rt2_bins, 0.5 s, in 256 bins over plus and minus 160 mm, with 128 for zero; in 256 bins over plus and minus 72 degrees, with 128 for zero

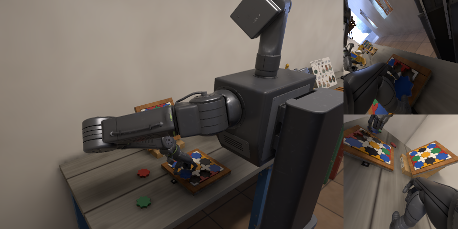R 423 -273 70, -1 0 -100, 51 86 0, 31, tips 13 9 92, 13 70 92, 6 36 62, -8 34 56, -18 33 50. L 287 94 53, 1 1 -100, 30 95 1, 27, tips 13 -13 91, 13 -67 92, 6 -37 53, -8 -36 47, -18 -35 43. Base. Camera -315 619 695, 73 -55 -41, -60 -80 0

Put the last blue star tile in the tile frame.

0 128 127 127 128 128 128 156 128 128 128 128 128 128 128 128 128 128 128 128 128 128 128 116 111 122 129 128 124 218 128 128 128 128 128 128 128 128 128 128 128 128 128 128 128 128 128 128
